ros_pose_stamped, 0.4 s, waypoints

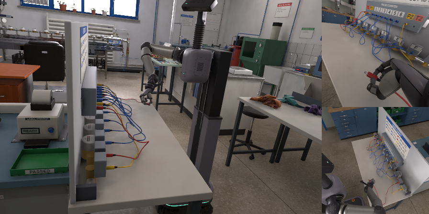R 365 89 897, -19 50 -85, 93 36 0, 1, tips 15 29 90, 16 48 91, 5 37 54, -8 34 49. Base. Camera 674 1392 1352, -28 -91 -32, -96 25 10
pose: {position: {x: 0.3650, y: 0.0886, z: 0.8974}, orientation: {x: -0.541, y: -0.794, z: -0.158, w: 0.228}}
gripper: {position: 0.0009}
thumb: {thumb_x: 0.0149, thumb_y: 0.0285, thumb_z: 0.0896}
index: {index_x: 0.0158, index_y: 0.0475, index_z: 0.0914}
middle: {middle_x: 0.0052, middle_y: 0.0365, middle_z: 0.0543}
ring: {ring_x: -0.0081, ring_y: 0.0340, ring_z: 0.0487}
base: {forward: 0.0000, left: 0.0000, turn_left: 0.000}

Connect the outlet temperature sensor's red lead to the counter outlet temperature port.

pose: {position: {x: 0.3648, y: 0.0878, z: 0.8987}, orientation: {x: -0.541, y: -0.794, z: -0.158, w: 0.229}}
gripper: {position: 0.0000}
thumb: {thumb_x: 0.0169, thumb_y: 0.0435, thumb_z: 0.0814}
index: {index_x: 0.0185, index_y: 0.0329, index_z: 0.0817}
middle: {middle_x: 0.0052, middle_y: 0.0375, middle_z: 0.0533}
ring: {ring_x: -0.0081, ring_y: 0.0350, ring_z: 0.0477}
base: {forward: 0.0006, left: 0.0023, turn_left: 0.000}
